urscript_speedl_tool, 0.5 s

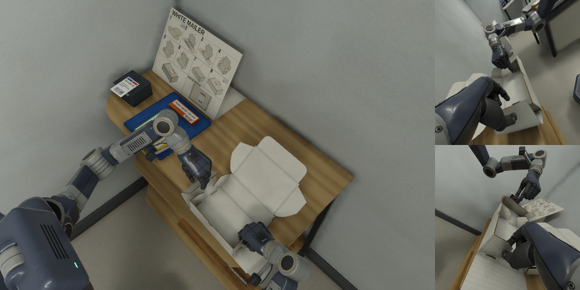R 82 1133 459, -24 93 28, -54 -36 76, 0, tips 14 42 123, 17 53 125, 6 45 63, -11 42 56, -22 42 51. L -67 1048 622, 6 100 -4, -77 7 64, 17, tips 15 -24 124, 15 -69 125, 6 -43 74, -10 -40 65, -22 -39 59. Base. Camera 2019, 0 80 60, 100 0 0

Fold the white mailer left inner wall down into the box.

speedl(in_tool([0.000, 0.003, -0.006, 0.00, 0.00, 0.00]), a=5) # right
rq_move(255) # right
set_thumb([0.002, -0.001, 0.002]) # right
set_index([0.000, 0.000, 0.000]) # right
set_middle([0.000, 0.000, 0.000]) # right
set_ring([0.000, 0.000, 0.000]) # right
set_little([0.000, 0.000, 0.000]) # right
speedl(in_tool([-0.004, 0.002, -0.007, -0.03, 0.00, 0.00]), a=5) # left
rq_move(207) # left
set_thumb([0.000, 0.000, 0.000]) # left
set_index([0.000, 0.000, 0.000]) # left
set_middle([0.000, 0.000, 0.000]) # left
set_ring([0.000, 0.000, 0.000]) # left
set_little([0.000, 0.000, 0.000]) # left
set_base([0.000, 0.000, 0.000])
